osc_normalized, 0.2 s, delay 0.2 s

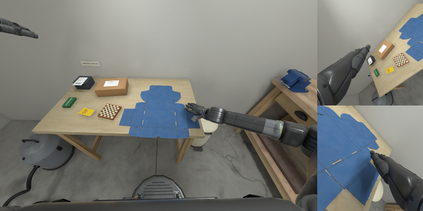R 482 -240 893, 10 3 -99, 97 23 10, 29, tips 55 104 74, 27 142 100, 4 153 102, -18 145 97, -40 121 88. L 384 421 1355, 9 20 -98, -99 15 -7, 28, tips 56 -104 74, 27 -141 100, 4 -153 102, -18 -145 98, -39 -121 88. Base. Head -1 48. Camera 69 -1 1481, 67 -1 -74, -2 -100 0

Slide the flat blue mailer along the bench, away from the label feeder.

[0.000, 0.000, 0.000, 0.000, 0.000, 0.000, 0.40, 0.000, 0.000, 0.000, 0.000, 0.000, 0.000, 0.000, 0.000, 0.000, 0.000, 0.000, 0.000, 0.000, 0.000, 0.000, 0.095, -0.003, -0.319, 0.121, -0.065, -0.200, 0.40, 0.000, 0.000, 0.000, 0.000, 0.000, 0.000, 0.000, 0.000, 0.000, 0.000, 0.000, 0.000, 0.000, 0.000, 0.000, 0.000, 0.000, 0.000, 0.000, 0.000]
